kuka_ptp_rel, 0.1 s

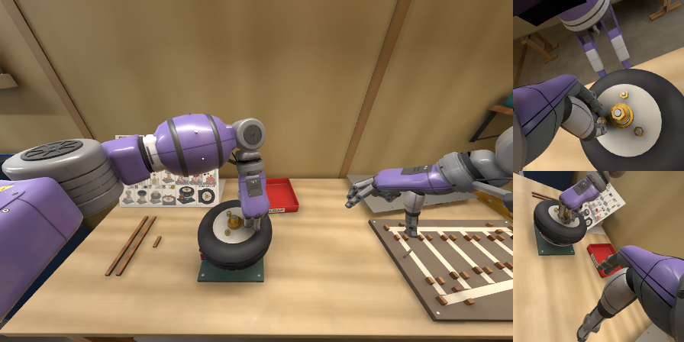R joints 48 64 -2 123 87 -86 -7, 416 -266 1070, 0 0 -100, 70 71 0, 96, tips 15 -12 123, 23 106 124, 6 106 125, -10 40 66. L joints 111 18 -89 80 110 -94 -101, 471 23 996, 25 7 -97, 93 27 26, 8, tips 14 -36 124, 24 -60 126, 6 -58 124, -10 -43 56. Torso joints 456. Base. Head 0 34. Camera 163 0 1360, 83 0 -56, 0 -100 0

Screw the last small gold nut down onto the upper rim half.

R: PTP_REL {A1 -0.01, A2 0.01, A3 0.01, A4 0.07, A5 -0.01, A6 0.00, A7 0.06}
L: PTP_REL {A1 -0.04, A2 2.18, A3 0.20, A4 2.32, A5 -0.52, A6 4.26, A7 11.24}
L: GRIP(12.6)
L: SET_index({index_x 0.1, index_y -1.8, index_z 0.0})
